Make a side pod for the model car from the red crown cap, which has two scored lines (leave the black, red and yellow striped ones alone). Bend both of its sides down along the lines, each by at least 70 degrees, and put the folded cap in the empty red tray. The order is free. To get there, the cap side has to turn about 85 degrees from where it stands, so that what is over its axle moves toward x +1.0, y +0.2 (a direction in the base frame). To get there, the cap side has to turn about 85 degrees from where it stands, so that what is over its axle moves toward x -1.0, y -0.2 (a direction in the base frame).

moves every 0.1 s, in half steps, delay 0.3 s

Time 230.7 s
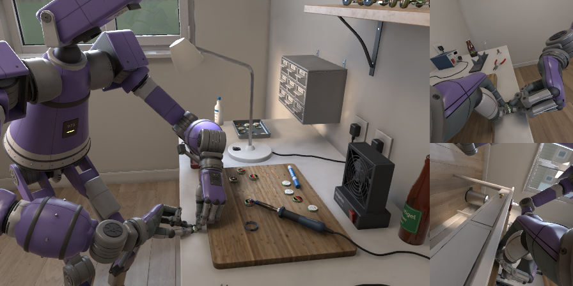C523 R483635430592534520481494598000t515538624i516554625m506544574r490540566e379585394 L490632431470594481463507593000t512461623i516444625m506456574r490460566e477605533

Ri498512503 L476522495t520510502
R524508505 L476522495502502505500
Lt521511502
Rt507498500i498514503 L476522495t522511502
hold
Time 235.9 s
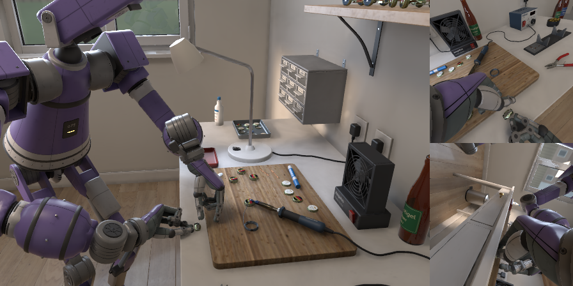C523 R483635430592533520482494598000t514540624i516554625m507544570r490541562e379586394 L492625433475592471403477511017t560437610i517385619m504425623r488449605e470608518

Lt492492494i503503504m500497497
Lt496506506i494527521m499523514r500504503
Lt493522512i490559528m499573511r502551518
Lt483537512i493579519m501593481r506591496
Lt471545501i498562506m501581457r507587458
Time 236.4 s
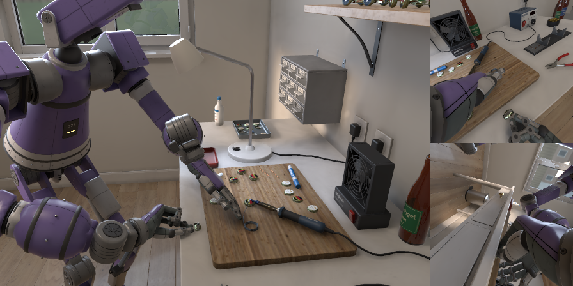C523 R483635430592533519482494598000t514540624i516554625m507544570r490541562e379586394 L492625433475592471403477511021t558399577i524367608m504359612r483361604e470608518

Lt473536494i500534498m502534458r504550450
Lt481524493i500510498
Lt492510497m501502493r501501492
Lt496503497i501504499m500501495r500499495
R500502500 L501504498500508500500t497502498i501505498r500499496
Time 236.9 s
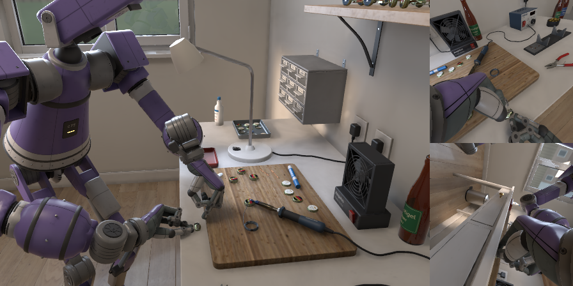C523 R483635430592533519482494598000t514540624i516554625m507544570r490541562e379586394 L492625433475592471403477511000t524454582i516446626m506456579r490461571e470608518

R500498500i500500499m500500501r500500501 L503508499500522500500
R499496502t501499500 L502512501500522500500
R501498507i500501500 L501514503i500503499
R502500510m500500501 L499514502
R505500507t500498501i499502501m500500503r500499503 L497512501
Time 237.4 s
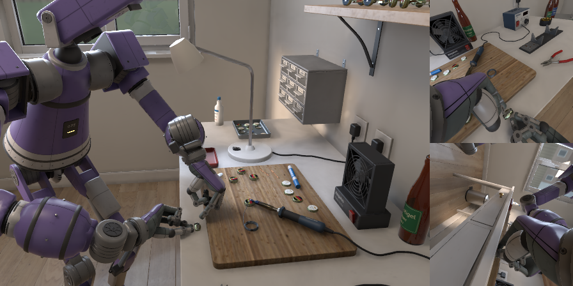C523 R483634430592534519482494598000t515540624i516554625m507544571r490541563e378585394 L492627433472592474405477522000t521456580i517452624m506457574r490460566e471608520

R505502504i500501501m500500502 L496510500
R504504502m500500502 L496508500
R500504500 L496506500i500499500
R500506500t501500500 L496504498
L496504498i500500501
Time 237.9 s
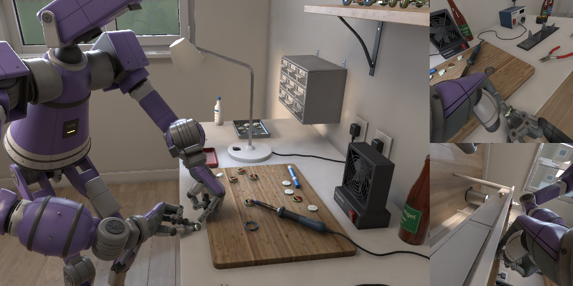C523 R484634432592534520482494598000t514538625i516556626m507544574r490540566e379586395 L491630434472592474405477522000t521456580i518455623m506457574r490460566e470609521

Ri500500499 L496504498
Rt502500500 L496504500
hold
L498502499i500499501
hold
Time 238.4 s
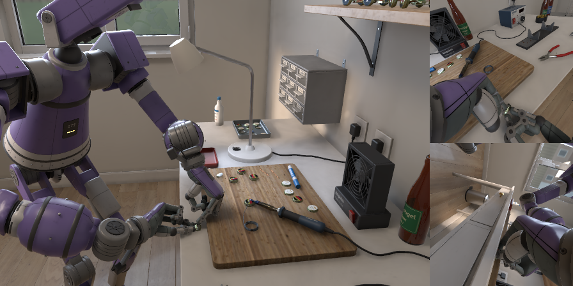C523 R484635432592534520481494598000t514538624i516556625m507544574r490540566e379586395 L490631433472592474405477522000t521456580i518454624m506457574r490460566e469610521

Rt503500500 Li500498501
hold
hold
L500498500
Rt503500500 L500494500
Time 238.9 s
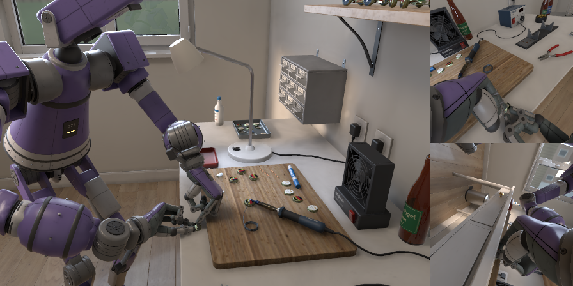C523 R484635432592534520482494598000t514538624i516556625m507544574r490540566e379586395 L490631433472592474405477522000t521456580i518452625m506457574r490460566e469610521

L504494502
Ri500499501 L508496502
Rt504500500 L513498502
L515502501
L511506501
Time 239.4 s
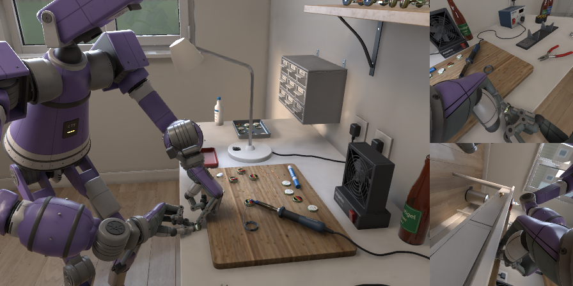C523 R484635432592534520482494598000t514538624i516556625m507544574r490540566e379586395 L491630434472592474405477522000t521456580i518452625m506457574r490460566e470610521

L506508501
Ri500500499 L502508501
L498506499
Ri500501499 L496504500
L496504500i499499500
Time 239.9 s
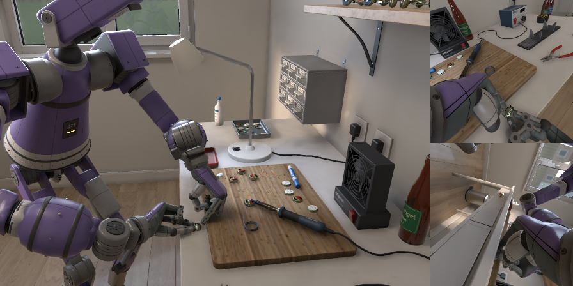C523 R484635432592534520481494598000t515537624i516555626m507544574r490540566e379586395 L493631434472592474405477522000t521456580i518453624m506457574r490460566e470609521

L496502498
hold
Rt503502500i500499500
Rt502509497i501492497m500500498r500500498 Li500498501
Rt503517494i503485494m500500497r500500497
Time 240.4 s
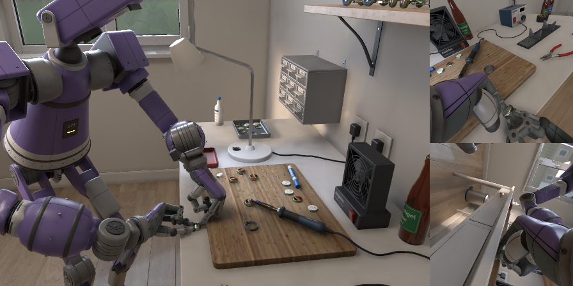C523 R484635432592534520482494598000t515538624i516556625m507544574r490540566e379586395 L492632434472592474405477522000t521456580i517452624m506457574r490460566e469610521

Rt503517493i503484493m500500497 Li500499500
Rt502511495i502488495m500500497r500500497 L500498500i500501500
Rt502511496i502487495m500500497r500500497 Li500502499
Rm500500497 L498498499e506494501
Rt502512495i502486494m500500497r500500497 L498500499i500501500
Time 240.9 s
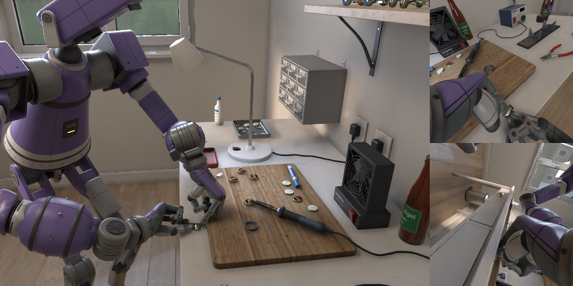C523 R484635432592534520481494598000t515544622i517553624m507544570r490540562e379586395 L492632434472592474405477522000t521456580i517451625m506457574r490460566e469610521

Rt502512496i502487495m500500497 L498502499i500501500
Rt502509497i502490496m500500497r500501497 L498504499i500500501
R501506498t502507498i502492497m500500497 L496504498
R503506499t501499500i500498499m500500497r500501498 L496506498i500499500
Ri500499500m500500499r500501500 L494506499
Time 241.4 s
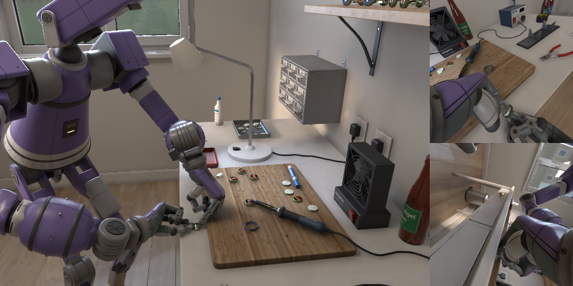C523 R484635432592534520481493598000t514543623i517553624m507544566r490540559e379586395 L491632434472592474405477522000t521456580i517453624m506457574r490460566e470609521

R505506498t501498500i499500500m500500502r500501502
Rt501501500i500498500m500500504r500500503
Rt501503500i500497499m500500503
Rt502504499i501495498m499500500r499500500 L498508499i499497501
Rt501502499i500497499
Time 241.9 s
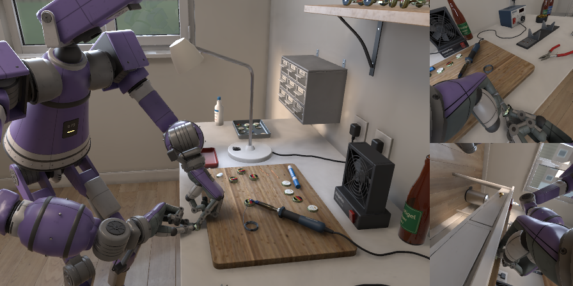C523 R484635432592534520481493598000t514541623i516553625m507544567r490542559e380586395 L491632433472592474405478522000t521457580i518454624m506457574r490460566e470610521

R503506499t501500500i500498500m500500499r500500499 L498504499
Ri500499500m500500501r500500501 L500502500
R501506498t501500500m500500502 L502498501i499496501
Rt501499500r500500502 L504494502
R498506499i500500499m500499502r500499502 L505486498i499496501
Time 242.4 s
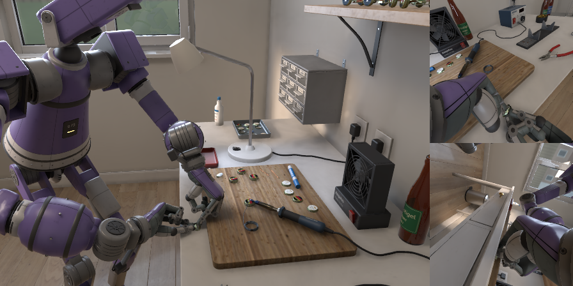C523 R484635432592534520481493598000t514541623i516553625m506544566r490542559e380586395 L491632433472592474405477522000t521456580i517454624m506457574r490460566e470609521

Rt501498501i500501500m500499503r500499503 L506482496i500498501
L504484495497510501500
Rt501503499i500496499 L504490495495524502500i500499500
Rt502508498i501492498m500501498r500501498 L505492494490532502500
Rt502506498i501494498m500500497 L505494489490534502500
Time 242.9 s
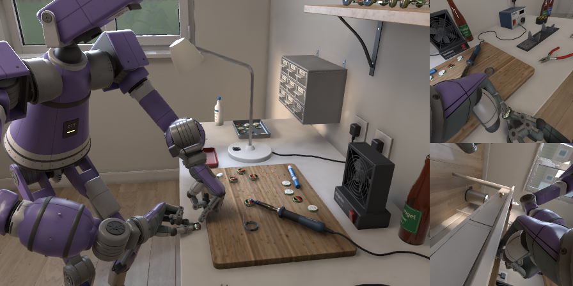C523 R484635432592533520481494598000t514540624i516554625m506543571r490541563e379586395 L492628433470592474407477527000t521456580i517452625m506457574r490460566e471608521

Rt502503499i501496499m500500497r500500497 L504496487490534502500
Rt501501500i500498499m500500497r500500497 L506496483490536502500
Rt501500500i500499499m500500499r500500499 L507498481490536502500
Rt501499500i500499500m500500501r500500501 L508498479488534501500
Ri500500501m500500502r500500502 L507498477488534501500
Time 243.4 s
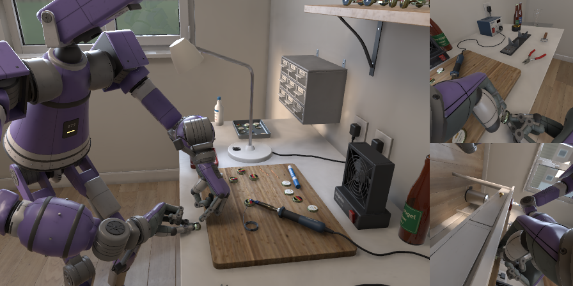C523 R484635432592533520481493598000t514542623i516553625m506544567r490541560e379586395 L492627430461589478419479555000t521456580i517452624m506457574r490460566e474606523

Rt501499500m500500503r500499503 L507500477490534502500
L507502477490534502500
Rt501499501i500501500m500500502r500500502 L507502477491534500500
Rm500500502 L507502477489534499500
Rr500500501 L506504478488534501500
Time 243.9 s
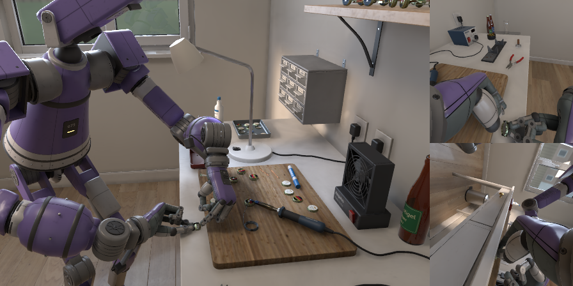C523 R484635432592533520481493598000t514540623i516554626m506544570r490541562e379586395 L494626424454587483441484579000t521456580i517452624m506457574r490460566e477602519

Rr500500501 L506506483490534502500
Rt501499500m500500501 L505506485490536502500
L503506488491534500500
Rr500500501 L503506490491534500500
L503506495493526501500
